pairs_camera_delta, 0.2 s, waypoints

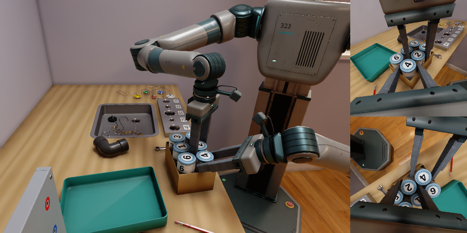R 74 96 752, -6 88 46, -51 37 -78, 58. L 94 134 706, -74 27 62, 51 -37 78, 60. Camera 535, 6 -88 -46

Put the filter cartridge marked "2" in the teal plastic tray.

R: position x=+0 y=+8 z=+4 rotation rx=-0.1 ry=+0.0 rz=+0.0 | L: position x=+0 y=+3 z=+1 rotation rx=-0.2 ry=+0.1 rz=-0.3
